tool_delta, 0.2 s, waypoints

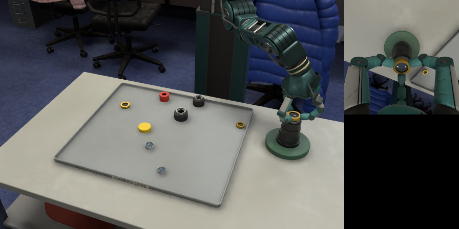R 336 649 839, 0 100 0, -94 0 34, 32, tips 0 -24 135, 22 13 135, -20 12 135. Base. Camera 755, -1 60 80, 100 1 0

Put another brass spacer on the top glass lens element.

R500500501500500500499t500498500i501500501m499500501 B500500500
